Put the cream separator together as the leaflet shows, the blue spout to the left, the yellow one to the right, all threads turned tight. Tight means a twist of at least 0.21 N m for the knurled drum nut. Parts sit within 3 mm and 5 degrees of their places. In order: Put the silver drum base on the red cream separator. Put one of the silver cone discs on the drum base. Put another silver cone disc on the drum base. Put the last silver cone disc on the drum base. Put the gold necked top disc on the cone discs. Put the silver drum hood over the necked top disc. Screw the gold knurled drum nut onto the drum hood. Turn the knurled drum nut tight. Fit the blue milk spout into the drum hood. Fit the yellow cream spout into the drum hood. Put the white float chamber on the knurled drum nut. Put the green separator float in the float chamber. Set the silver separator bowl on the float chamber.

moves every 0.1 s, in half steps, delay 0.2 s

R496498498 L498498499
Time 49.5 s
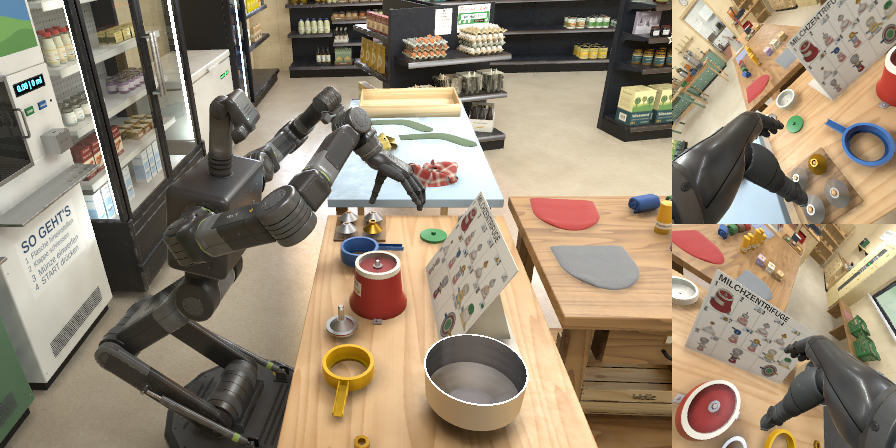C528 R531646548500600500598500479096t515488623i521606624m504606625r487607622l472604602e470623487 L512662655500600500402500521096t515512623i521394624m504394625r487393622l472396602e451658714

hold
Ri501500500r500489501l500498501
Ri502500500m501500500r500458494l502476507
Rm502500500r502436467l506446496
Rm502500500r503448447l507439468
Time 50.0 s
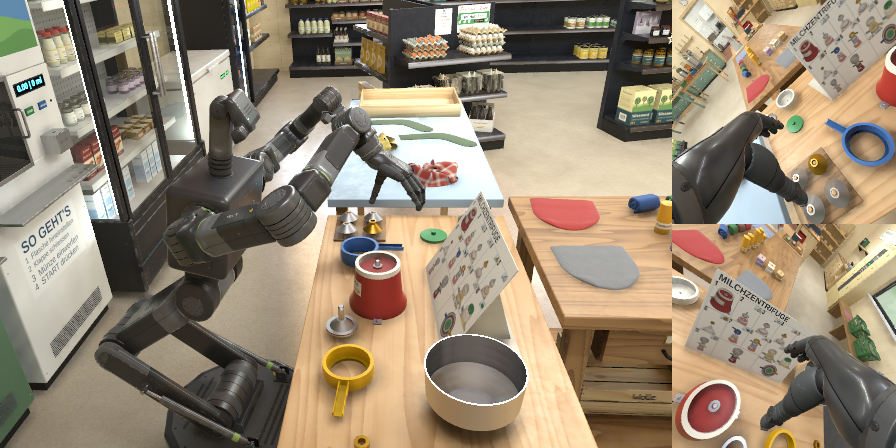C528 R531646548500600500598500479096t515488623i522605624m504606625r487600622l472603603e470623487 L512662655500600500402500521096t515512623i521394624m504394625r487393622l472396602e452658714

Ri501500500r502476456l504462454
Rl502488463
Rl500500483
Ri500498501r500501495l501500494
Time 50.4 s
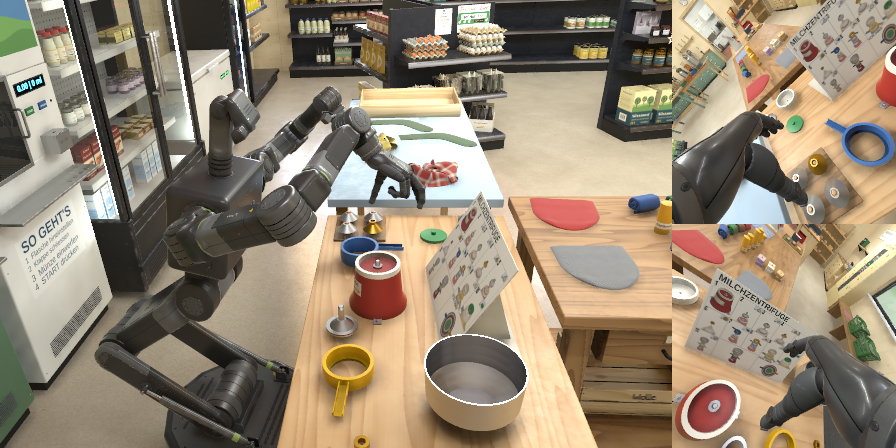C528 R531646548500600500598500479096t515488623i523605624m506606625r490539572l478538570e470623487 L512662655500600500402500521096t515512623i521394624m504394625r487393622l472396602e452658714

R491508495500506500500t500506501i500491501m500494500
R481522492500514500500t500511501i500486501m500488500 L496496498
R470538489501524498500t500511501i500488500m500488500
R461550484500530500500t500513500i500490499m500488500e487492486
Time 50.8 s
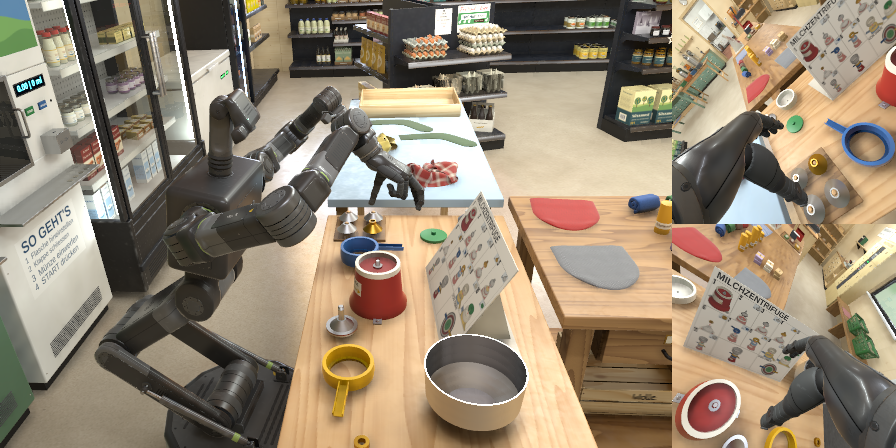C528 R530648547500600500597500476095t515491624i524599626m506603625r490540567l479539560e470623487 L512662655500600500402500521096t515512623i521394624m504394625r487393622l472396602e452658714

R456558481500534500500t500513500i500489500m500488500e484486487
R456556481500536500500t500513500i500488500m500488500e487482495
R455560483500538500500t500513500i500487500m500488500e486474501
R456560481500538500500t500511500i500488500m500488500e488476505
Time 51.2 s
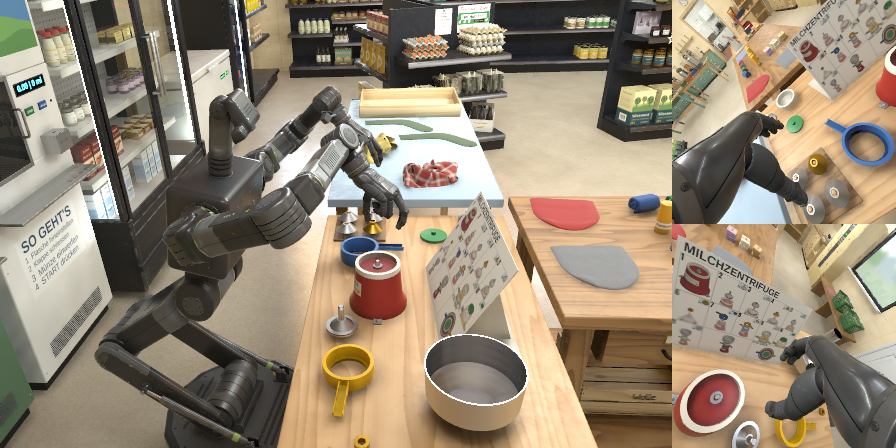C528 R522659544501600500589500455063t515507624i524584625m506587625r490540566l479539559e467622484 L512662655500600500402500521096t515512623i521394624m504394625r487393622l472396602e452658714

R456558481499536502500t500510500i500489500m500488500e493482505
R454560480499536502500t500509500i500495500m500490500e496482512
R455558483500536500500t500504500i500497500m500495500e496478516
R455558483500538500500t500503500m500497500e501482519
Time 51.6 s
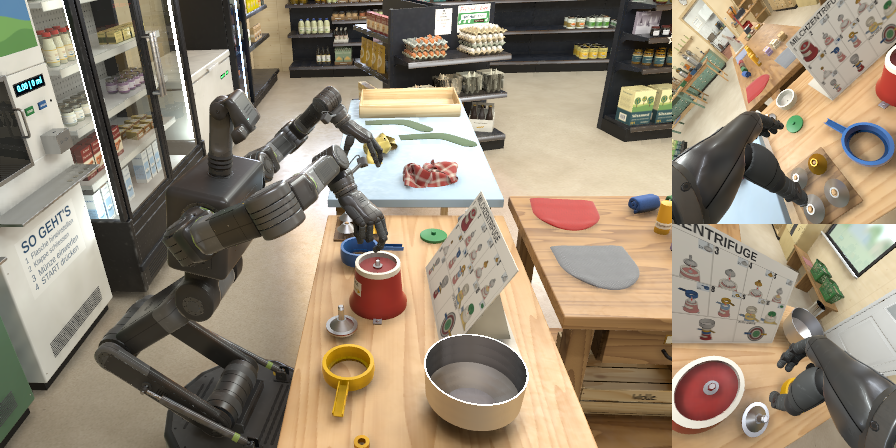C528 R512673540500600500573500432035t515520624i524569625m506572625r490540566l479539559e465618484 L512662655500600500402500521096t515512623i521394624m504394625r487393622l472396602e452658714

R455558483500538500500t500500499i500499500e508494515
R456558481500536500500t500507499i500496499m500496499r500500499l500500499e512504516
R456560481499536502500t500502500i500499500m500499500r501500500l500500501e512500520
R457558482500536500500t500504499i500498499m500498499r500500499l500501500e513502518
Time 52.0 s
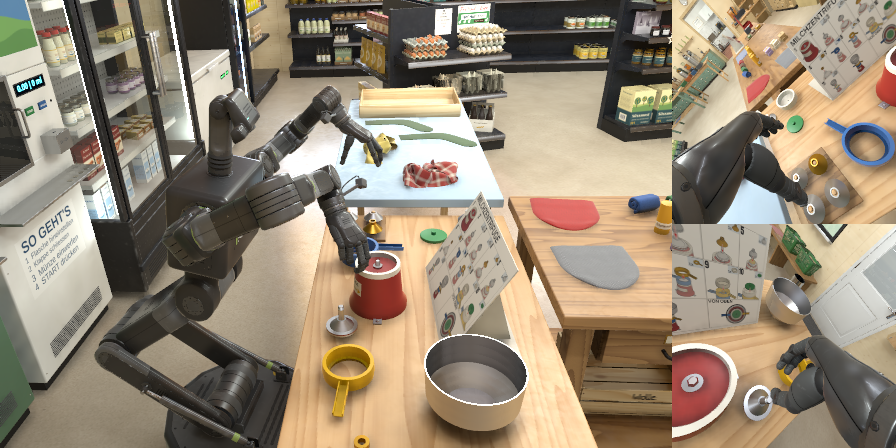C528 R503686537501600500551499414028t515524624i524568625m506568625r490540566l479539559e465615487 L512662655500600500402500521096t515512623i521394624m504394625r487393622l472396602e451658714

R465556486500530500500t500499501i500502501m500502501r500500501l500500501e518512514
R473552490502520501500m500501500r499500500
R485542494502510501500t500498501
R493534496500504500500
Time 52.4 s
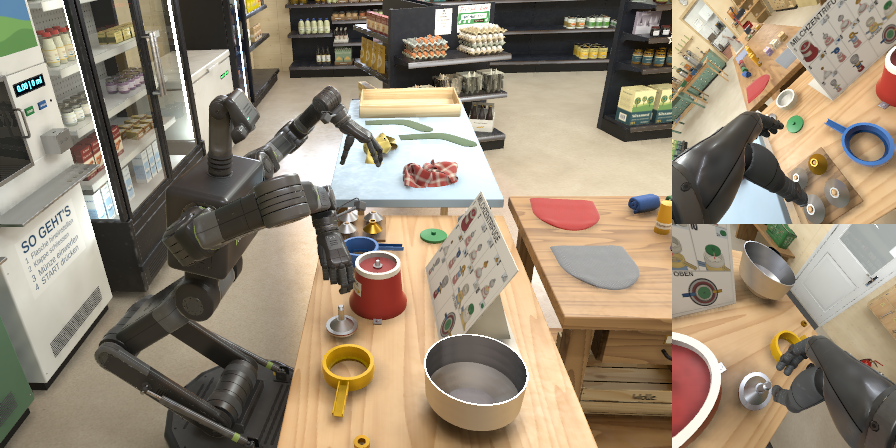C528 R495699534501600500530499405024t515528624i524567625m506567625r490540566l479539560e468616490 L512662655500600500402500521096t515512623i521394624m504394625r487393622l472396602e451658714

R496520498
hold
hold
R498498499
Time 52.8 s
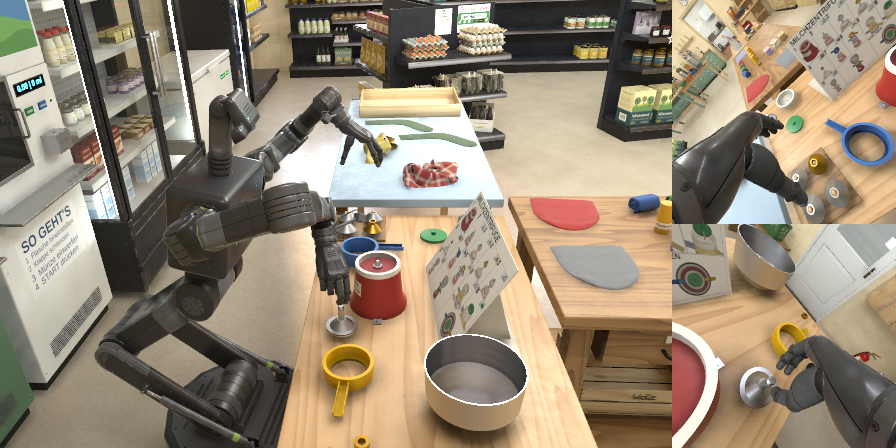C528 R494705533500600500527500404026t515526625i524568626m506567625r490540566l478539560e471621491 L512662655500600500402500521096t515512623i521394624m504394625r487393622l472396602e452658714

hold
hold
R499496497
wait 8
R497514496
R499530497
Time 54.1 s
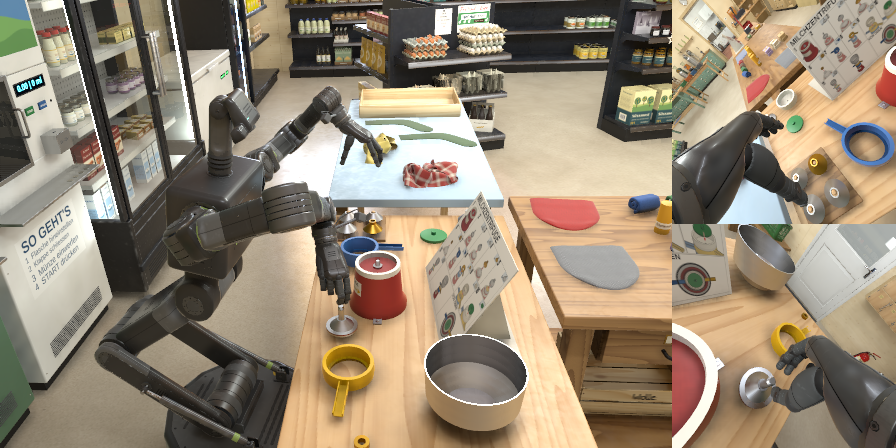C528 R494705533500600500527500404026t515526625i524568626m506567625r490540566l478539560e471621491 L512662655500600500402500521096t515512623i521394624m504394625r487393622l472396602e452658714

R499536497
R499534497t500504500i500495500m500498501 L499498497
R498528499t500506500i500493500m500496501
R498518499t500506500i500493500m500495500
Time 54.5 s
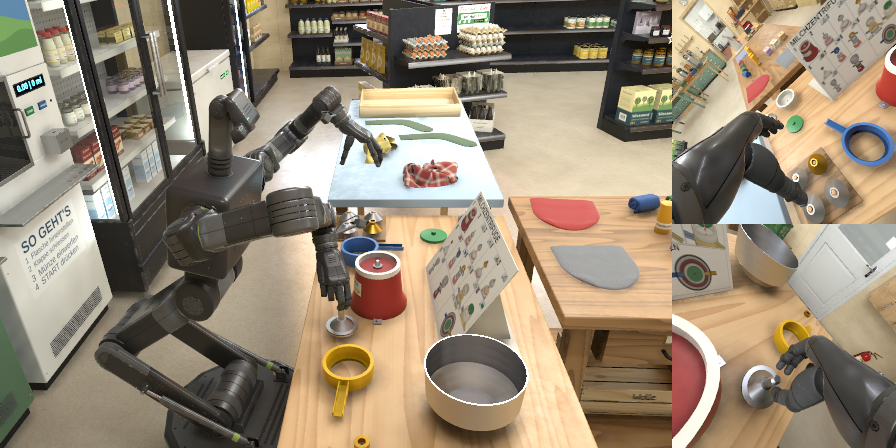C528 R494710533500600500527500404026t515526625i524568626m506567625r490540566l478539560e473624492 L512662655500600500402500521096t515512623i521394624m504394625r487393622l472396602e452658714

R498508499t500505500i500493500m500494500
Rt500505500i500493500m500494500
Rt500505500i500493500m500494500
Rt500500499i500498499m500494499
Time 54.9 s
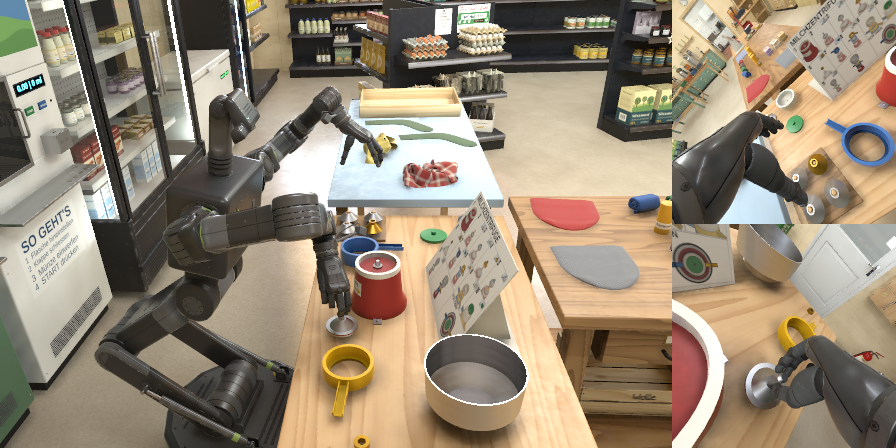C528 R494715533500600500527500404013t515532625i524560626m506562626r490540566l478539560e475627492 L512662655500600500402500521096t515512623i521394624m504394625r487393622l472396602e451658714

Rt500504498i499495498m500497498
Rt501510496i499494497m500497497r500500498l501500498
Rt501512497r500500497
Rl501500497
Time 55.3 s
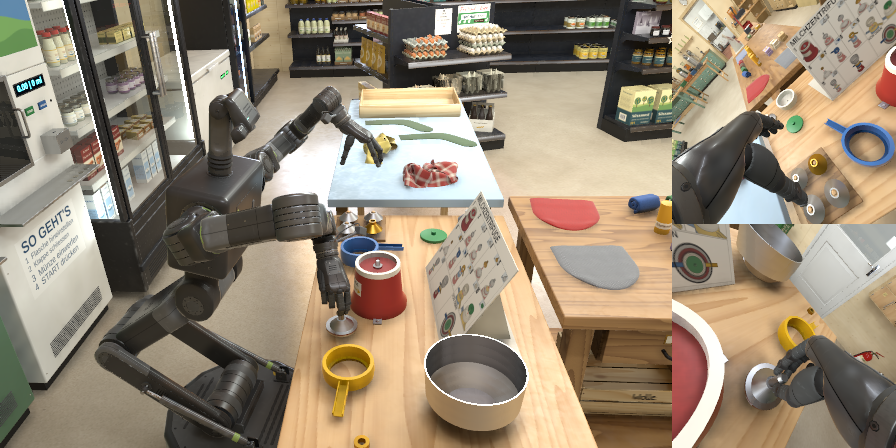C528 R494715533500600500527500404009t515532625i524556626m506557626r490540566l478539560e475627492 L512662655500600500402500521096t515512623i521394624m504394625r487393622l472396602e451658714

Rm500496499r500500497l501500497
Rr500500497
Ri498494498l501500498
Rr500500497l500500498
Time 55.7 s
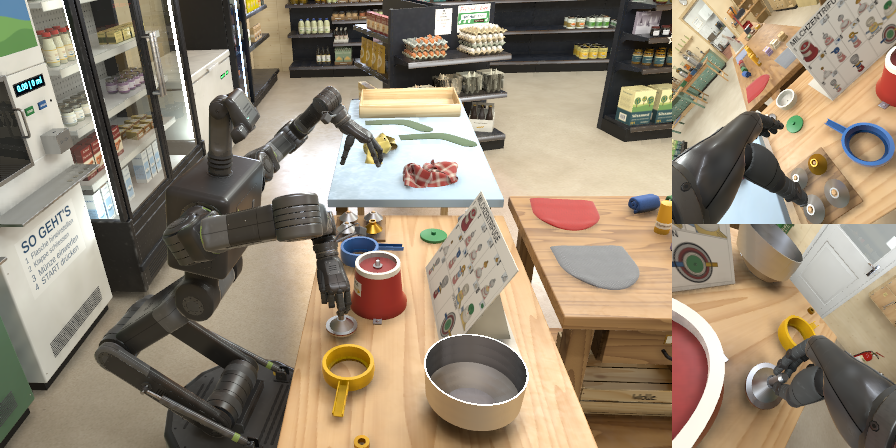C528 R494715533500600500527500404008t515535624i525556626m506558625r490540563l479539557e475627492 L512662655500600500402500521096t515512623i521394624m504394625r487393622l472396602e451658714

R498484499
R498458499t502510497r500501497l500501498
R501430503500498500500e475454496
R505406507500492500500m500495498r500501498l500501498
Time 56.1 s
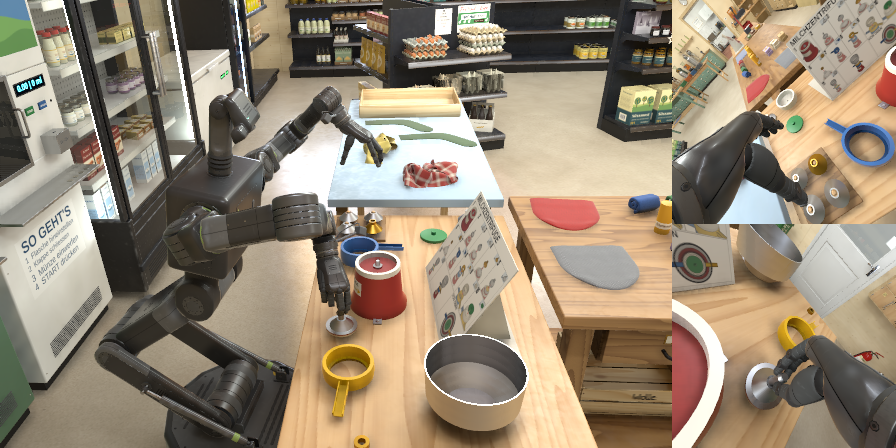C528 R494714533500600500527500404008t515535624i524556626m506558626r490540560l479539554e474626492 L512662655500600500402500521096t515512623i521394624m504394625r487393622l472396602e451658714

R510396515500488500500t502512496i498493497r500501498
R516398517500486500500t502513496i498492497m500494497l500501499
R520398522500484500500r500501499l500501499e468450508
R524400527500484500500r500502499l500501499e463438523
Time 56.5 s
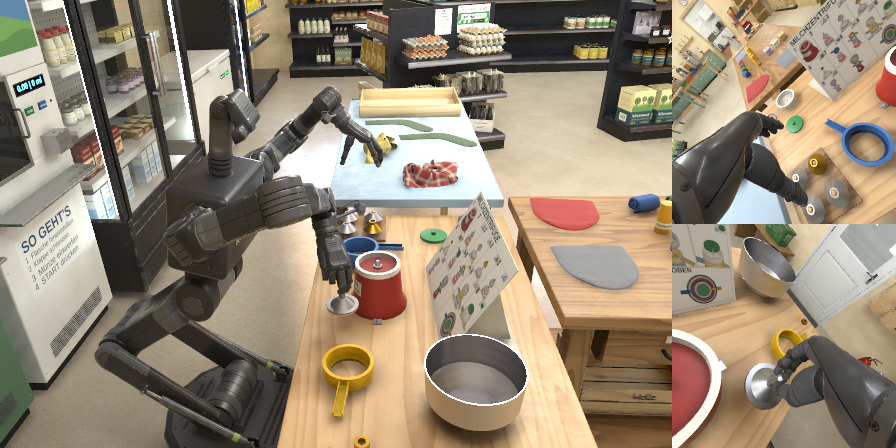C528 R495696535500600500532500405007t515535624i524556626m506558626r490541557l478540552e468616491 L512662655500600500402500521096t515512623i521394624m504394625r487393622l472396602e451658714

R533416540500482500500e477448540
R547440557500480500500e503476549
R559466568500480500500e525498559
R566492571500482500500e538512565
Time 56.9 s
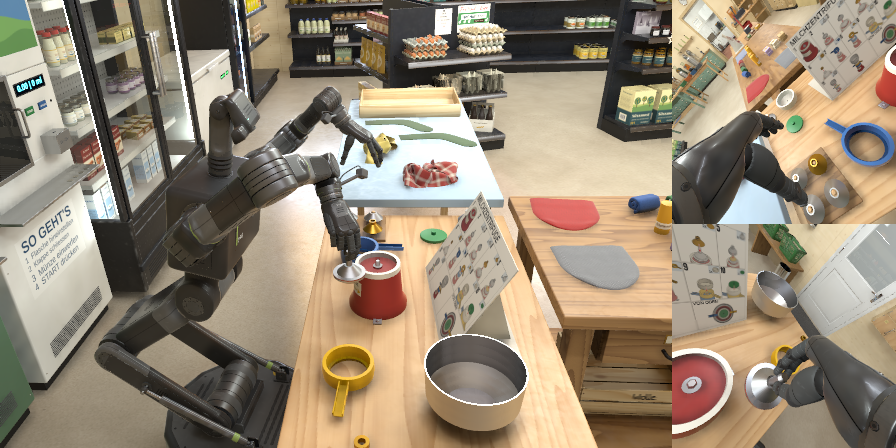C528 R501676541500600500543500410007t515535624i524556626m506558625r490543556l478541551e461605495 L512662655500600500402500521096t515512623i521394624m504394625r487393622l472396602e451658714

R558506565501486498500e535516562
R548508555502488496500
R532510537501492498500
R516516517501496498500
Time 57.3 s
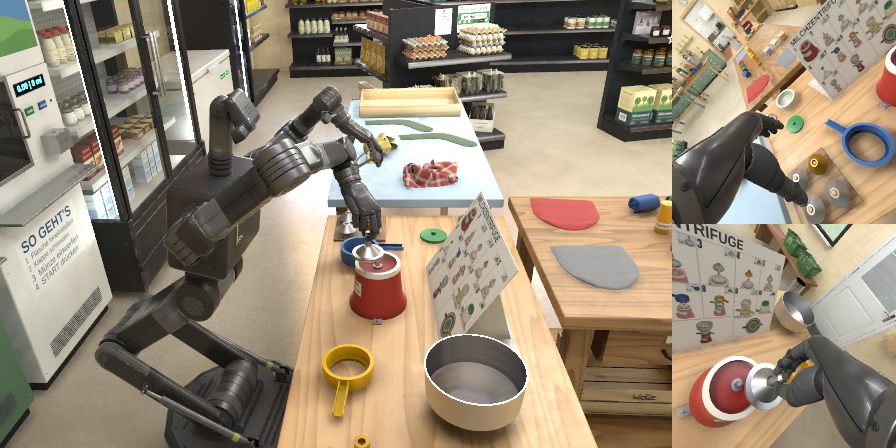C528 R515673556499600499555500416007t515535624i524556626m507558625r490543556l478542551e468606508 L512662655500600500402500521096t515512623i521394624m504394625r487393622l472396602e451657714

R504516505
R500506500
hold
hold
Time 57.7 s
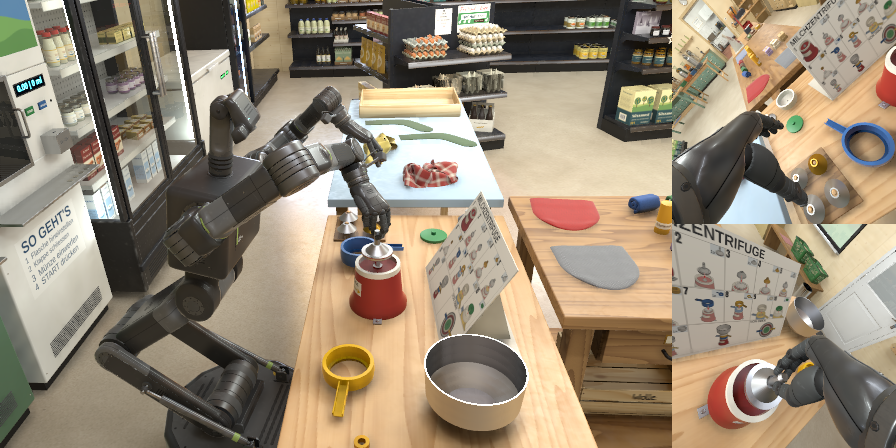C528 R520676562500600500558500419007t515535624i524556626m507558625r490543556l478542551e471609513 L512662655500600500402500521096t515512623i521394624m504394625r487393622l472396602e451657714

hold
hold
hold
hold
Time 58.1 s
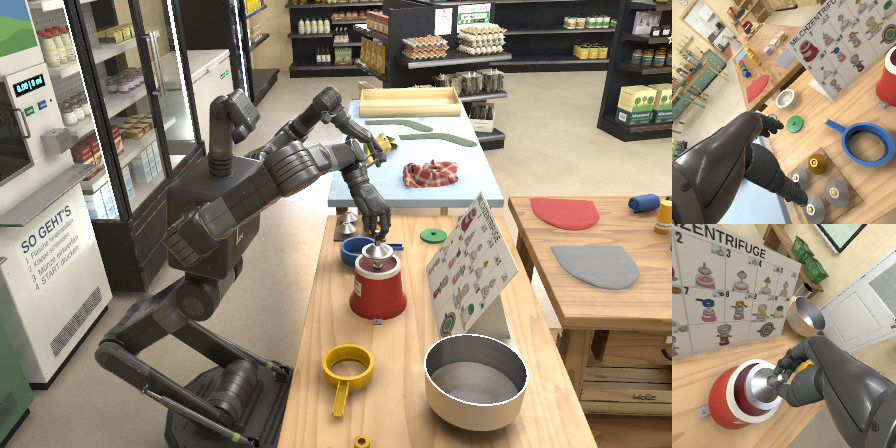C528 R520676562500600500558500418007t515535624i524556626m507558625r490543556l478542551e471609513 L512662655500600500402500521096t515512623i521394624m504394625r487393622l472396602e451657714

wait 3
R499502497
R499506497
R497508496
R496508498
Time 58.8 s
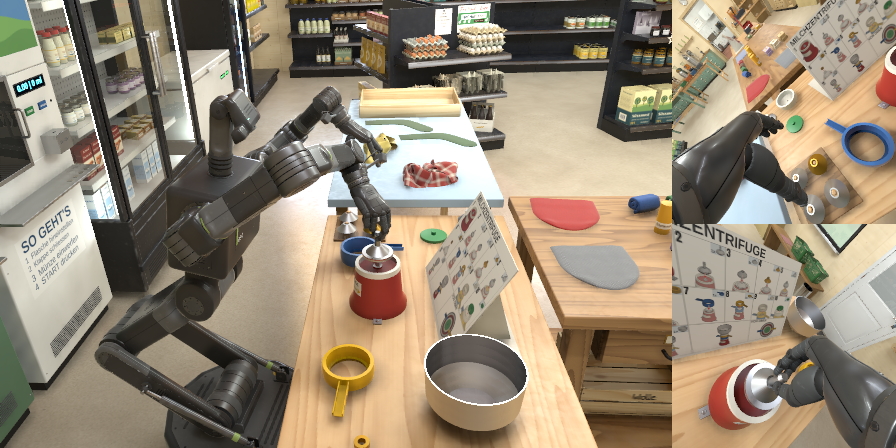C528 R520677562500600500558500418007t515535624i524556626m507558625r490543556l478542551e471609513 L512662655500600500402500521096t515512623i521394624m504394625r487393622l472396602e451657714

R498508499
R498508499
R496508498
R496508498
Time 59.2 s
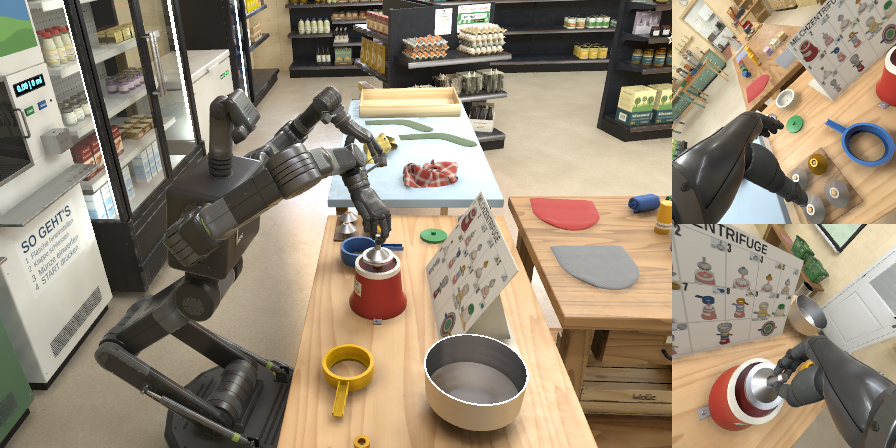C528 R520680562500600500558500418007t515535624i524556626m507558625r490543556l478542551e472610513 L512662655500600500402500521096t515512623i521394624m504394625r487393622l472396602e451657714

R498508499
R498508499
R496508498
R496506498
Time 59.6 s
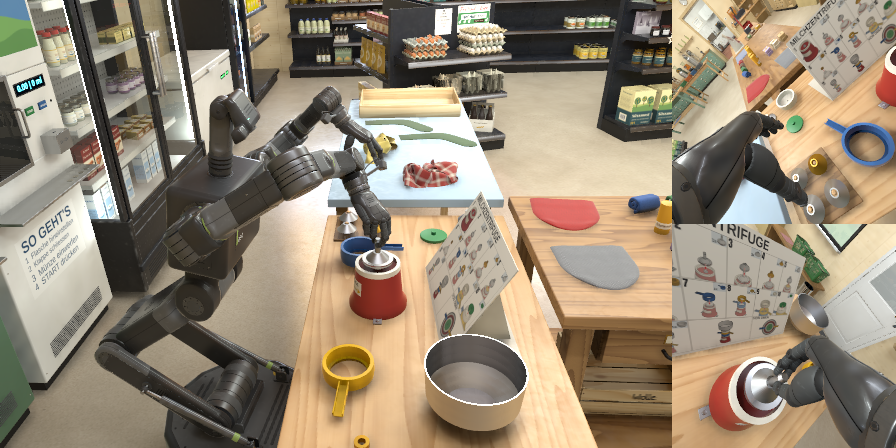C528 R520682562500600500558500418007t516535624i524556626m507558625r490543556l478542551e473611513 L512662655500600500402500521096t515512623i521394624m504394625r487393622l472396602e451657714

hold
R496496498
R499496497
hold
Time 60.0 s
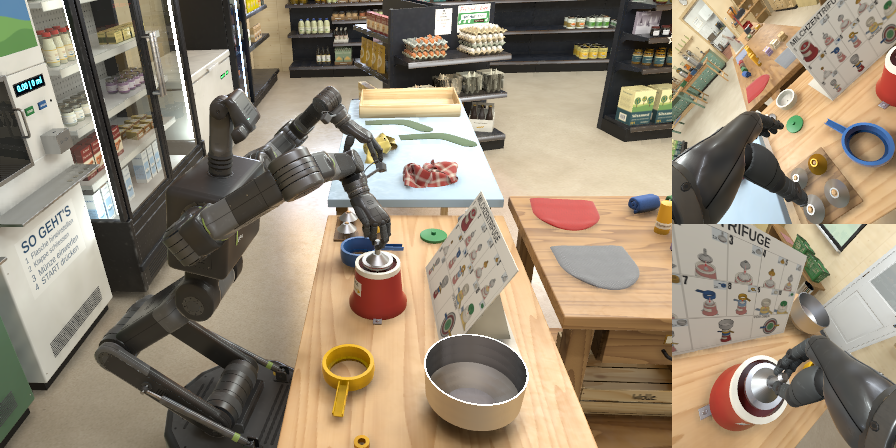C528 R520683562500600500558500418007t516535624i524556626m506558625r490543556l478542551e473612514 L512662655500600500402500521096t515512623i521394624m504394625r487393622l472396602e451657714

hold
hold
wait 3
L499496497500502500500
hold
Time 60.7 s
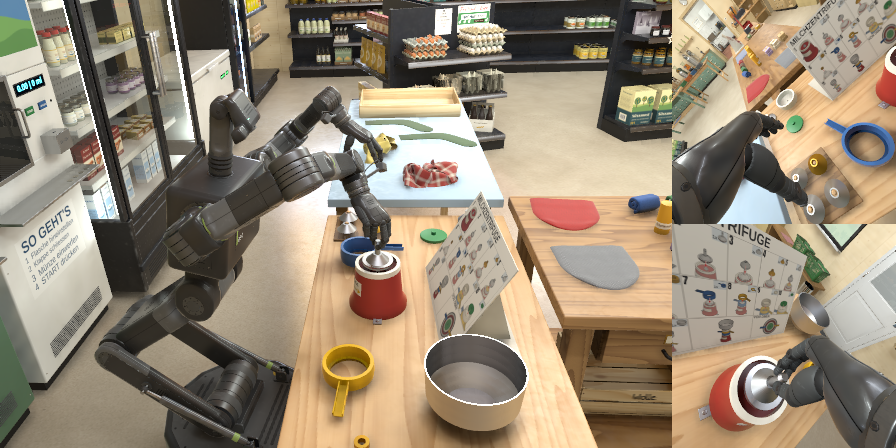C528 R520683562500600500558500418007t516535624i524556626m506558625r490543556l478542551e473612513 L512662655500600500402500521096t515512623i521394624m504394625r487393622l472396602e451657714

L499496497499504502500
L499498497499506502500e506506497
L500496496499508502500e508508498
L500494496499510502500e511510497
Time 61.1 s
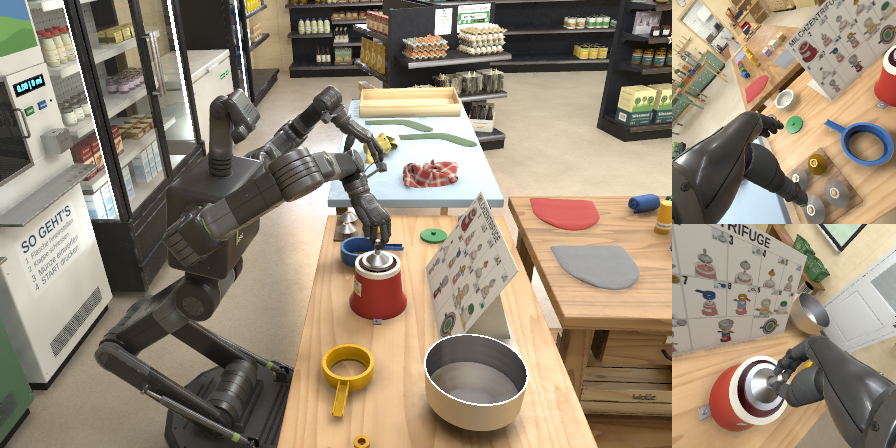C528 R520683562500600500558500418007t516535624i524556626m506558625r490543556l478542551e473612513 L512662655499600500403499523096t515512623i521394624m504394625r487393622l472396602e451657714

L500494496499510502500e512506495
L503496495499512502500e509502496
Rt502513496i498493498 L504494493499514502500e508500498
L504492493499514502500
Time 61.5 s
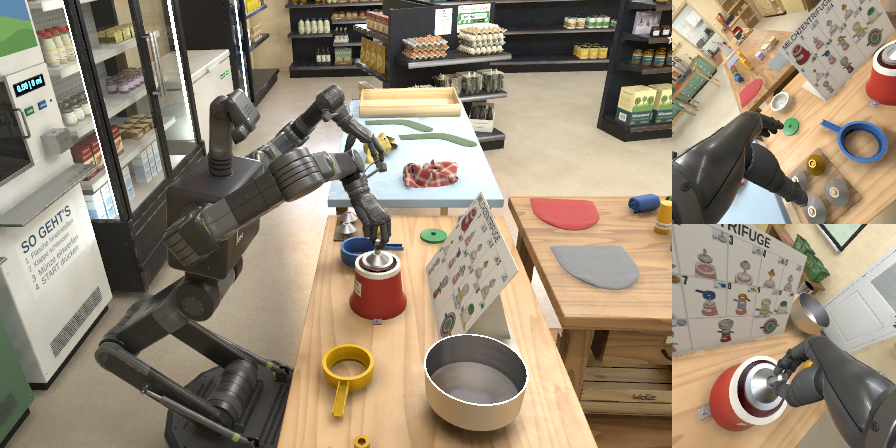C528 R520683562500600500558500418007t516535624i524556626m506558625r490543556l478542551e473612513 L513662655497600499404498529096t515512623i521394624m504394625r487393622l472396602e453658713

L504492493498514504500e514502496
L504492493498516504500e511498497
L505490491499518502500e510494498
L505488491500518500500e507492499
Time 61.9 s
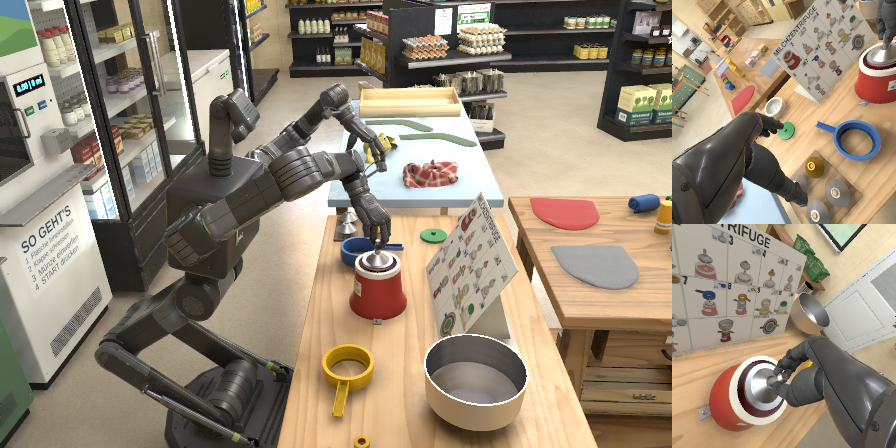C528 R520683562500600500558500418007t516535624i524556626m506558625r490543556l478542551e473612513 L514661654495600499408496539096t515512623i521394624m504394625r487393622l472396602e455658713

L504486493500518500500e507492499
L504486493499518502500e506490501
L506486494500518500500e507488499
L506486494498518499500e508488498
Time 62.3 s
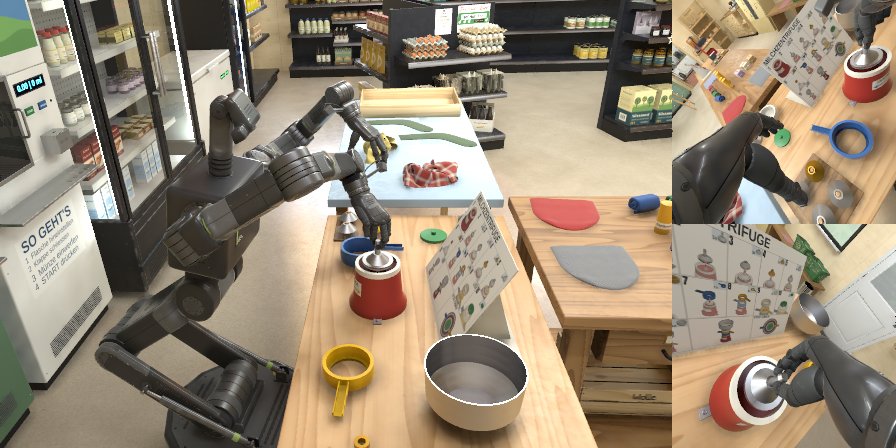C528 R520683562500600500558500418007t516535624i524556626m506558625r490543556l478542551e473612513 L515659652494600499414495551096t515512623i521394624m504394625r487393622l472396602e457657712

L505486496498518499500e504488500
L505484496499518497500e504486500
L505482496499518497500e504486500
Re501502503 L504482497501516498500e504486497
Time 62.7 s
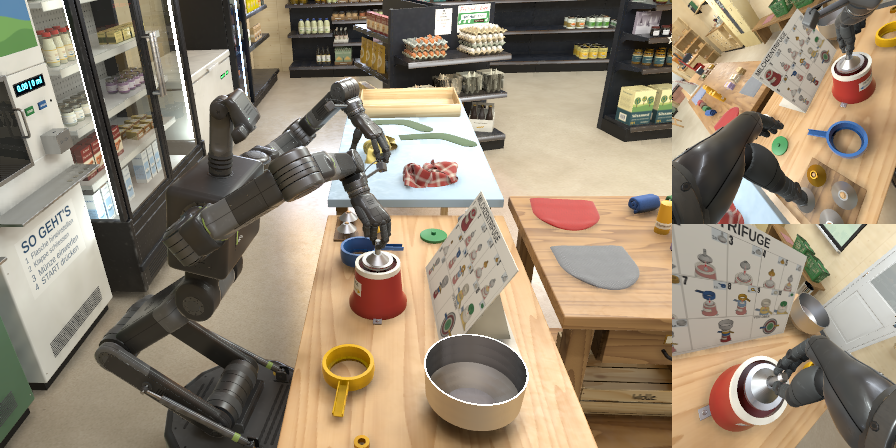C528 R520683562500600500558500418007t516535624i524556626m506558625r490543556l478542551e473612513 L517657652493600499422495563096t515512623i521394624m504394625r487393622l472396602e459655711

L503482499501514498500e503488499
Re501502503 L503482499500512496500e500486500
L504484500500512496500e498488499
L502484501499512497500e498488499
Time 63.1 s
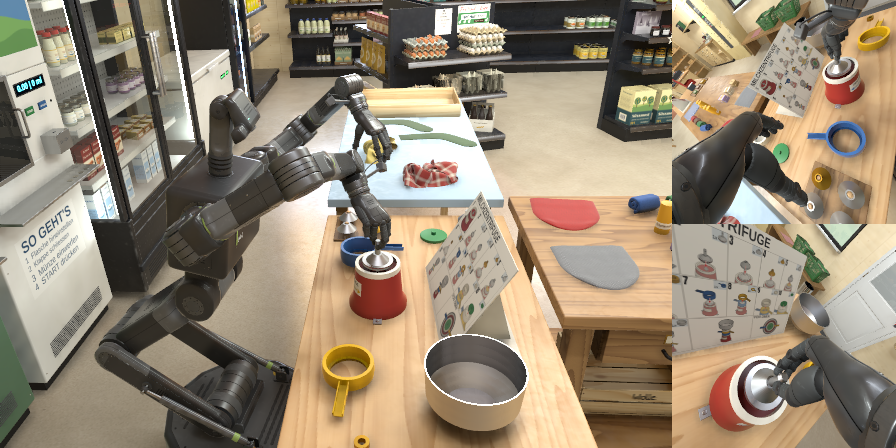C528 R520683562500600500558500418007t516535624i524556626m506558625r490543556l478542551e473612514 L518654651495600500431496572096t515512623i521394624m504394625r487393622l472396602e460652710

Re498496504 L501484503499510497500e497486501
L501486503499508497500e494490499
L501486503499506497500e498494499
L502486501501506498500e498492499
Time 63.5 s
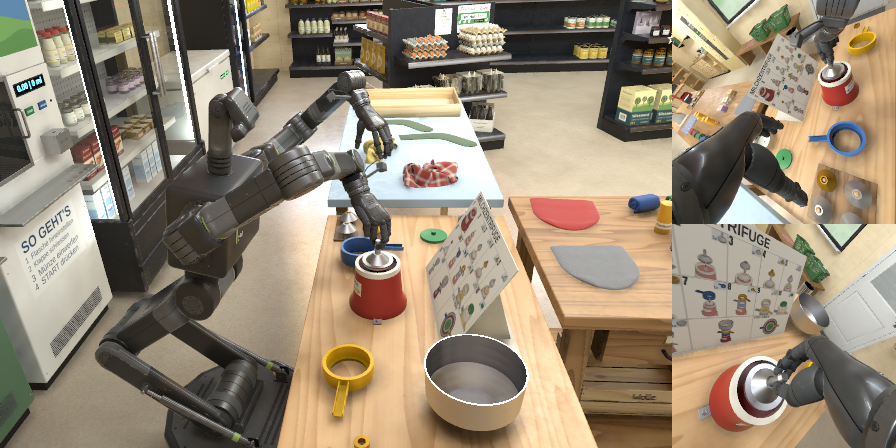C528 R520683562500600500558500418007t516535624i524556626m506558625r490543556l478542551e473611514 L519651652497600500437498578096t515512623i521394624m504394625r487393622l472396602e460648710

L502488501501506498500e498492499
L499490502499504497500e493492501
L497494501499502497500e495496502
Rt501514495m499495498 L497494501501502498500
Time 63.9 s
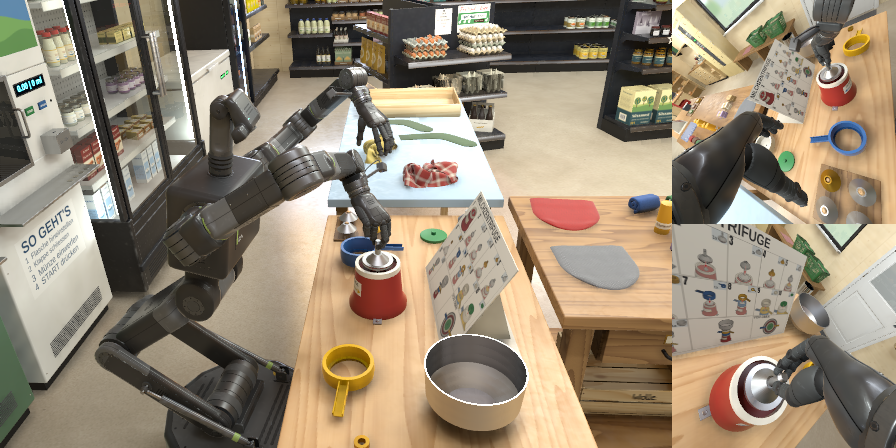C528 R520683562500600500558500418007t516535624i524556626m506558625r490543556l478542551e473611514 L520648653499600500441499581096t515512623i521394624m504394625r487393622l472396602e460646710

hold
hold
hold
hold
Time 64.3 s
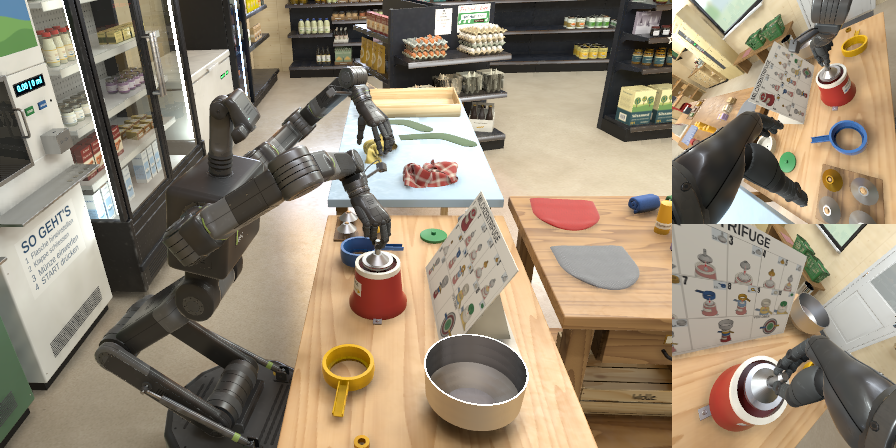C528 R520683562500600500558500418007t516535624i524556626m506558625r490543556l478542551e473611514 L521648653500600500442500581096t515512623i521394624m504394625r487393622l472396602e460646710

hold
L496494495
hold
hold
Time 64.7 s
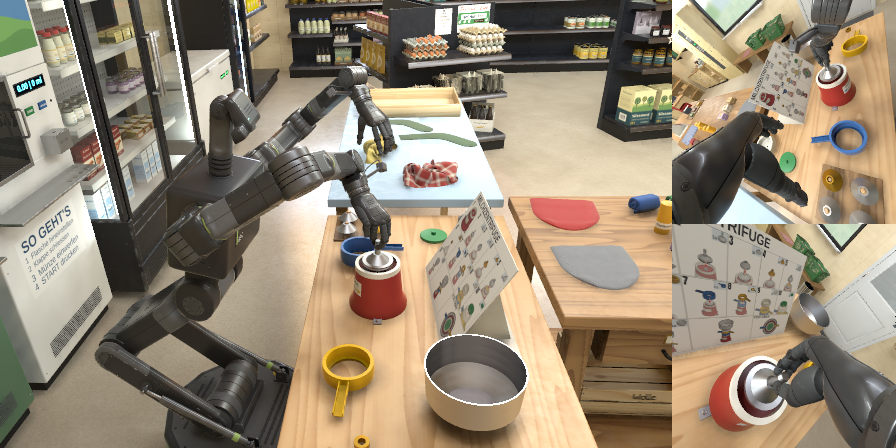C528 R520683562500600500558500418007t516535624i524557626m506558625r490543556l478542551e473611514 L521648653500600500442500581096t515512623i521394624m504394625r487393622l472396602e460646710

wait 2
Lr500504501
Rt500513496 Li501500500m501500500r500524499l501512505
Li502500500m502500500r501558481l505543504
Lr502560455l507563481
Li502500500r502539451l505550456
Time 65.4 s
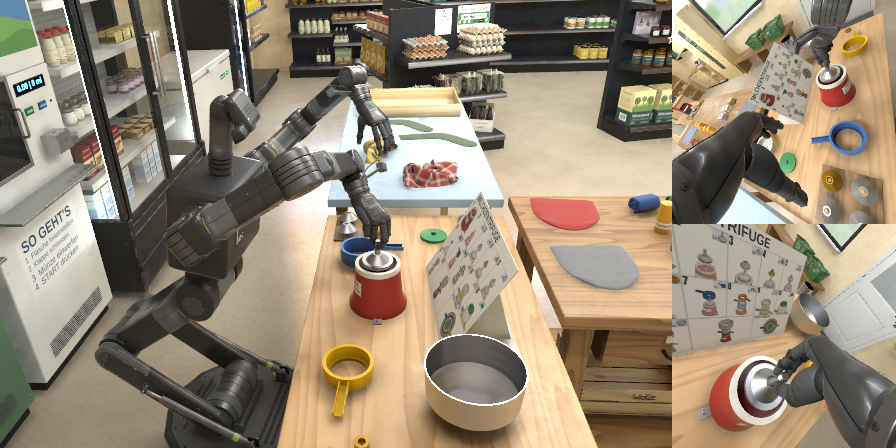C528 R520683562500600500558500418007t516535624i524557626m506558625r490543556l478542551e473611514 L520647653500600500442500581096t515512623i521394624m504394625r487401622l472398604e460646710

Ll503523458
Lr501501488
Ll500499491
R496500498t500508498i499495499m500497499 L494504499t500497501i500507501m500504500r501499495l500499495
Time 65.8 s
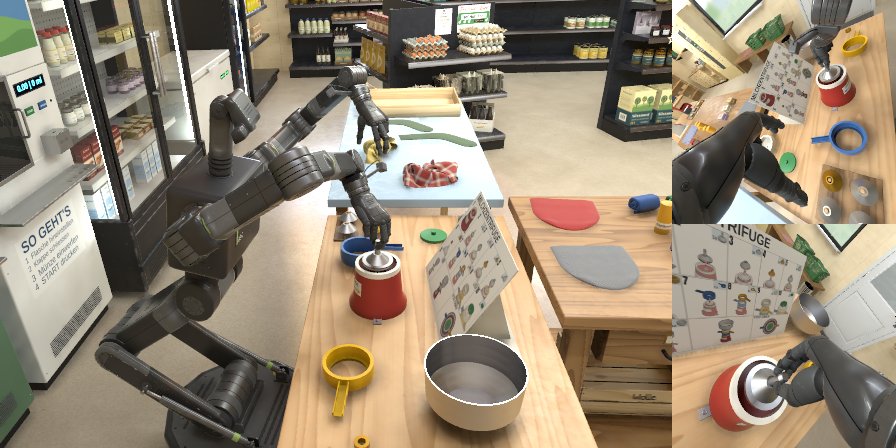C528 R520683562500600500558500418007t515535624i524556626m506558625r490543556l478542551e473611514 L520647653500600500442500581096t515512623i524395624m506394625r489461573l478462569e460646710

Rt500502500i500499500m500499500 L487524502t500491501i500508501m500509500r500499496
Rt500499500i500501500m500501500 L478550507t500489501i500507500m500512500
Rt500499500i500502500m500502500 L472572510t500494500i500505500m500505500
R498494499t500499500i500503500m500503500 L468586513498500499500t500496500i500504500m500504500
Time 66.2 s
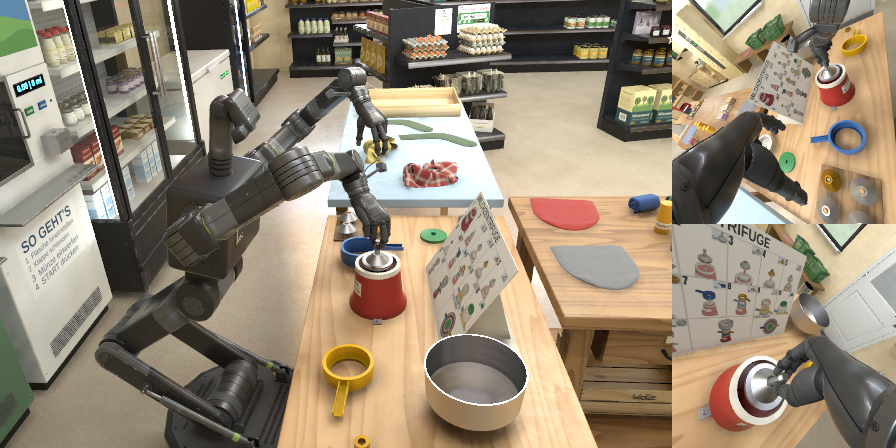C528 R520683562500600500558500418008t515534625i524556626m505558626r490543556l478542551e473611514 L519650653500600500442500581095t515509624i524401625m506398625r490460567l478461560e458647711

R499468497t500498500i500503500m500503500 L466592513t500495501i500504501m500503500r500500499
R497442489500498500500t500493499i499509499m500506499r500499502l500499501 L464594513t500498500i500501500m500501500
R488432467500490500500t500491499i499509499m500506500r500497503l501497503 L462594512m500501500e428546507
R480438440500482500500t500494500i499506499r500498506l501498505 L464592513e426544506
